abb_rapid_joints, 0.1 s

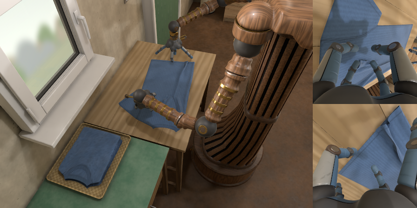R joints 67 61 -112 103 56 -78 -48, 570 -323 853, 0 0 -100, -5 100 0, 70, tips 0 -45 179, 146 0 158, 0 44 179, -145 0 158. L joints -107 -32 92 95 61 -78 156, 625 198 864, 13 -53 -84, 74 -51 44, 60, tips 0 40 179, 40 0 179, 0 -40 179, -40 0 179. Torso joints 501. Base. Camera 163 1173 2135, 24 -59 -77, -95 -31 -6
T_ROB_R: MoveAbsJ [67.5,60.6,-111.9,102.7,55.7,-77.9,-48.3], vmax, fine, tool0;
T_ROB_R: g_MoveTo 69.6;
T_ROB_R: Set_thumb [0.0,-45.0,178.8];
T_ROB_R: Set_index [145.6,0.0,157.9];
T_ROB_R: Set_middle [0.2,44.3,179.1];
T_ROB_R: Set_ring [-145.5,0.0,157.8];
T_ROB_L: MoveAbsJ [-106.7,-31.9,91.5,95.1,60.5,-77.9,156.4], vmax, fine, tool0;
T_ROB_L: g_MoveTo 60.1;
T_ROB_L: Set_thumb [0.0,39.9,179.0];
T_ROB_L: Set_index [39.7,-0.2,178.8];
T_ROB_L: Set_middle [-0.1,-39.8,179.3];
T_ROB_L: Set_ring [-39.8,0.0,179.1];
Set_torso [501.1];
Set_base [0.0,0.0,0.0];

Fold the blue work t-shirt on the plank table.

T_ROB_R: MoveAbsJ [67.9,60.7,-112.1,103.4,55.6,-78.0,-48.1], vmax, fine, tool0;
T_ROB_R: g_MoveTo 69.9;
T_ROB_R: Set_thumb [0.0,-44.7,178.8];
T_ROB_R: Set_index [145.9,0.0,157.6];
T_ROB_R: Set_middle [0.2,44.4,179.2];
T_ROB_R: Set_ring [-145.8,0.0,157.5];
T_ROB_L: MoveAbsJ [-105.8,-31.7,91.0,95.9,60.3,-78.2,156.5], vmax, fine, tool0;
T_ROB_L: g_MoveTo 59.7;
T_ROB_L: Set_thumb [0.0,40.0,179.0];
T_ROB_L: Set_index [39.9,-0.2,179.2];
T_ROB_L: Set_middle [-0.1,-39.9,179.3];
T_ROB_L: Set_ring [-39.9,0.0,179.1];
Set_base [36.1,0.1,-0.1];
